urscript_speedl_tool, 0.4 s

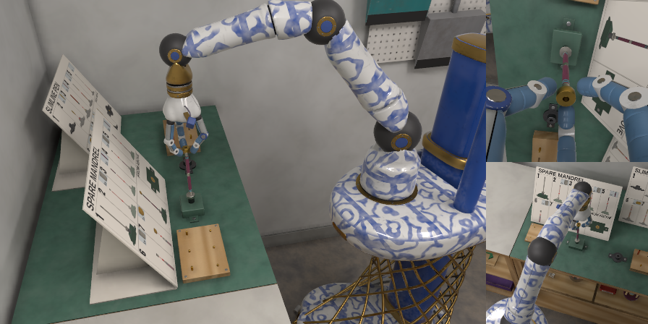R -155 596 948, -1 100 -2, -99 0 17, 24, tips 0 -20 146, 17 10 146, -18 10 147. Camera 797, -1 56 83, 100 2 0

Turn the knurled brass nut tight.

speedl(in_tool([-0.001, 0.000, 0.000, 0.01, -0.01, -2.21]), a=5)
rq_move(211)
set_thumb([0.000, 0.000, 0.000])
set_index([0.000, 0.000, 0.000])
set_middle([0.000, 0.000, 0.000])
